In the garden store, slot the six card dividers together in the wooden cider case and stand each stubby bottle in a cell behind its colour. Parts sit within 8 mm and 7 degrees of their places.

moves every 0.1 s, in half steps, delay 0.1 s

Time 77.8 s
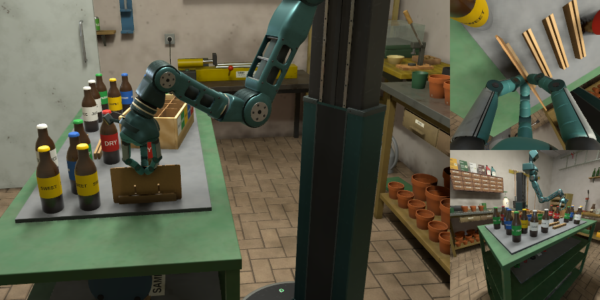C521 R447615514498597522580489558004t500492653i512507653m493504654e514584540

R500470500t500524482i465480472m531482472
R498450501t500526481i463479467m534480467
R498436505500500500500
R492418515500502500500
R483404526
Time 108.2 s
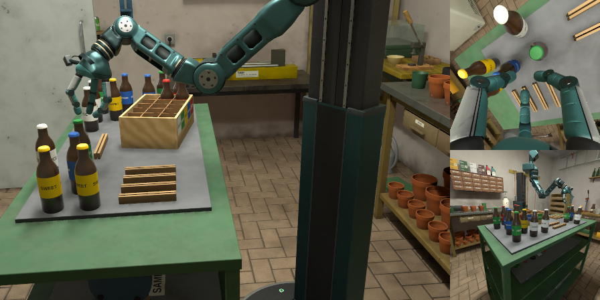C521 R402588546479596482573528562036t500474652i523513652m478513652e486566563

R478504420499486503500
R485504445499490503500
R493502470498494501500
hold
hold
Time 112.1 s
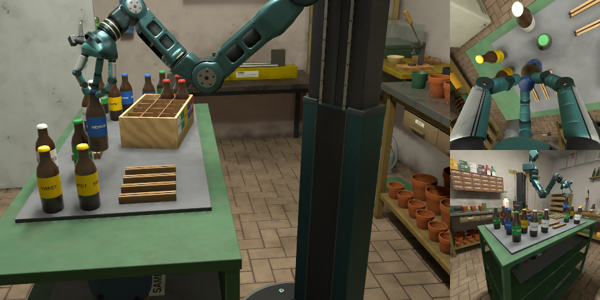C521 R413572552476595482575530559020t500483650i517510651m485509650e488568569

R557480599499522498500
R556484602499522498500
R555486603500524500500
R553486603502526499500
R550486602502526499500
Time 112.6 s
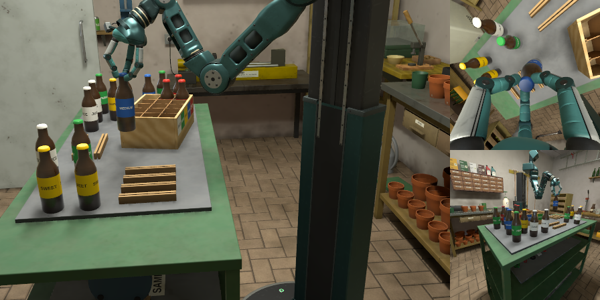C521 R427568579473595487586530542020t500483650i517510651m485509650e495571581

R546486604501526497500
R545486605499526498500
R543484606500528500500
R540484605500528500500
R538484606502528499500i469481477m529485479
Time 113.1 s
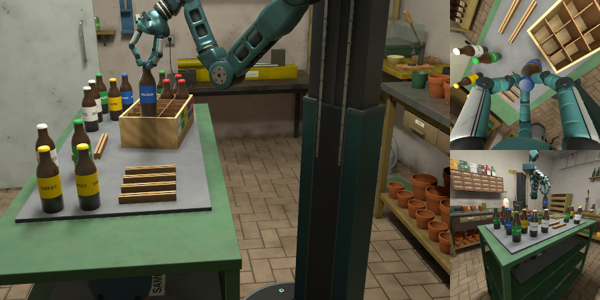C521 R438565607471596494594530520020t500483650i517510651m485509650e501570595

R537486607502526499500
R535484607502526499500i469481476m529485479
R531484609500526500500i469481476m529485479
R529486610500524500500i469481476m529485479
R528488611502522499500i469481476m529485479
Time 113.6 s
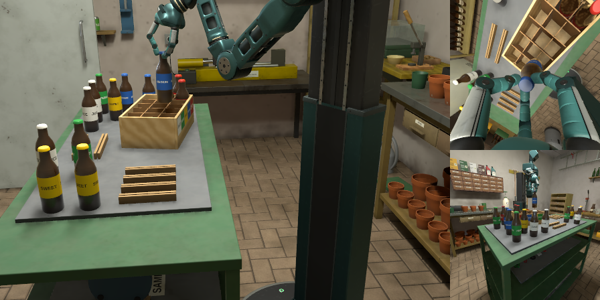C521 R447561636471596500596529497020t500483650i517510651m485509650e507565609

R527492609503522501500i469481476m529485479
R522506600503520501500i469481476m529485479
R518524586500516500500i469480476m529485479
R511530557500510500500i469480476m529485479
R506530526503506501500t501522487i469480476m529485479
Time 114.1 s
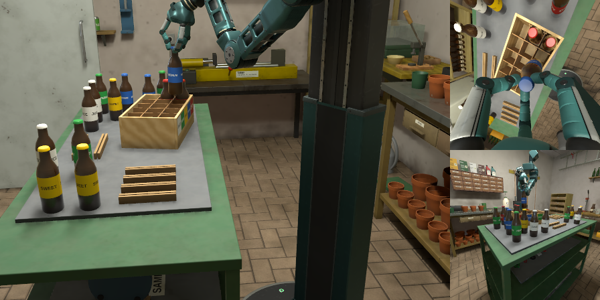C521 R453564662472596505594529480020t500483650i517510651m485509650e512560617

R502518504503502501500t501522487i469480476m529485479
Rt501522487i469480476m529485480
R500496496t501522487i469480476m529485480
Rt501522487i469480476m529485480
Rt501522487i469480476m529485479
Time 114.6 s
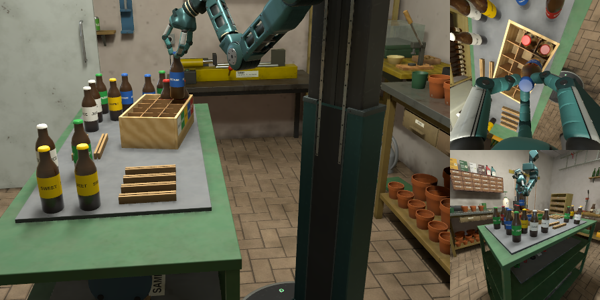C521 R453568664472596507593529479020t500483650i517510651m485509650e512562616

Rt501522487i469480476m529485479
R499498498t501522487i469480476m529486479
Rt501522487i469480476m529486479
R501498497t501522487i469480476m529486479
Rt501522487i469480476m529486480
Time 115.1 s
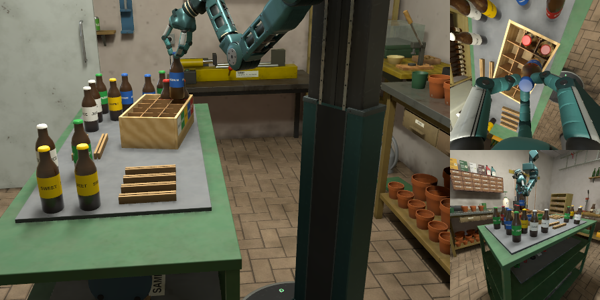C521 R453568664472596507593529479020t500483650i517510651m485509650e512562616

Rt501522487i469480476m529486480
Rt501522487i469480476m529486480
R502502499502500499500t501522487i469480476m529486480
R501510497505500496500t501522487i469480476m529486480
R500516496505500496500t501520488i471481478m527487482
R501520497t501519490i473482480m525488484
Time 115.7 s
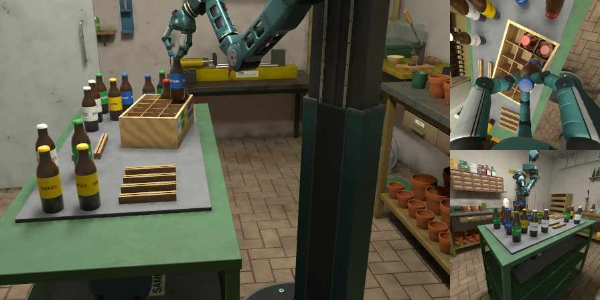C521 R453570664473596508594528480020t500483650i517510651m485509650e512563614

R502528499t501518490i474482481m524489485
R504540498t501517491i475483482m523490486
R504556498t501517491i475483483m523490486
R502568499t501516491i476483483m522490486
R500570500t501516491i476483483m522491487
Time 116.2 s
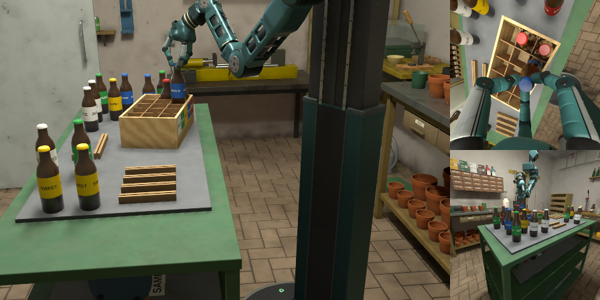C521 R453582664474596509594527480020t500483650i517510651m485509650e515569610

R499566498t501516492i476484484m522491488
R501552497t501516492i477484484m521491488
R502534499t501516492i477484484m521491488
R502516499t501515492i477484485m521491488
Rt501515492i477484485m521491488
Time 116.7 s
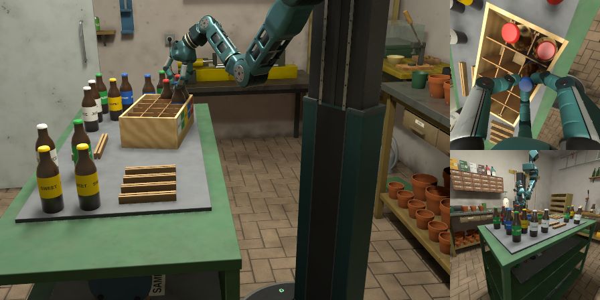C521 R453596664474596509594527480020t500483650i517510651m485509651e518574606

Rt501515492i478484485m521491488
R502498499t501515492i478484485m520492488
Rt501515492i478484485m520492488
R500500500t500508497i488491494m511496495
Rt500500501i499500500m500500501
R502498499t500499500i501500500m499500500
Rt500499500i501501500m499501500
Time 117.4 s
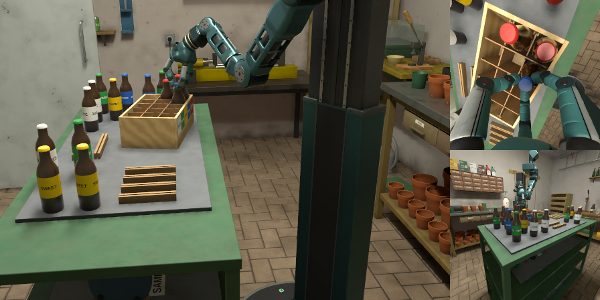C521 R453596664474596509594528480024t500481652i519511652m483510652e518574606

Rt500498499i501501499m498501499
Rt500498499i501501499
Rt500498499i501501499
Rm499501500
hold
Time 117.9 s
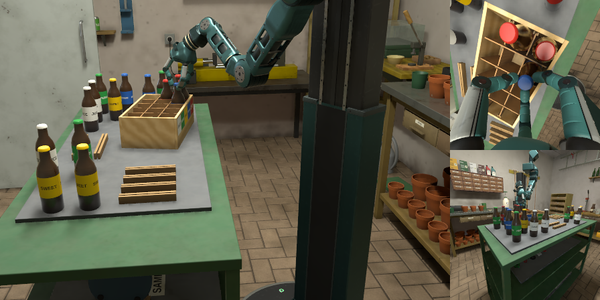C521 R453596664474596509594528480029t500477651i521512651m482511651e518574606

Ri499500500
R500492500
R500478500t500501500
R499456494
R496436482500496500500
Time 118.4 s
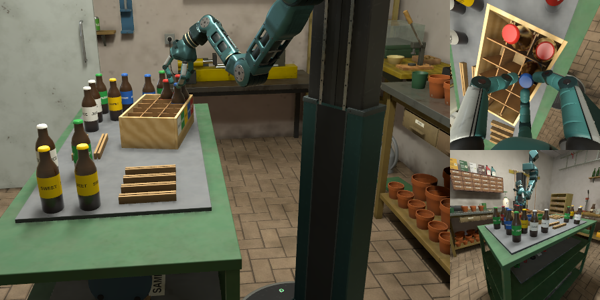C521 R453592663474596509594528480028t500478650i521512651m481511651e517573607

R487434458500492500500t500498501i501500501m498501501
R479450426499486498500t500496501i502501501m497502501
R472472403499482498500t500496501i502501501
R472490392498478501500t500497501m497502501
R471502390498476501500
